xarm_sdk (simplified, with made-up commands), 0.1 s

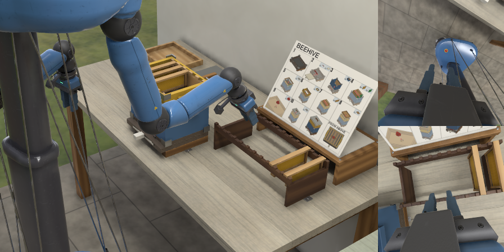R 589 -320 231, 45 -12 -88, -26 -97 0, 27. L 215 228 238, 1 0 -100, 0 -100 0, 32. Base. Camera -948 -1329 1381, 64 54 -54, 65 -76 1
right.set_servo_cartesian([589.0, -319.5, 230.8, -179.7, -27.9, -15.0])
right.set_gripper_position(243)
left.set_servo_cartesian([214.7, 227.5, 237.8, -179.7, -0.3, -0.3])
left.set_gripper_position(287)
base.move(0.0, 0.0, 0.0)

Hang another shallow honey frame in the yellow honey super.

right.set_servo_cartesian([594.2, -371.7, 212.5, -179.9, -28.1, -15.1])
left.set_servo_cartesian([214.7, 227.4, 237.8, -179.7, -0.3, -0.3])
base.move(0.0, -0.1, 0.0)
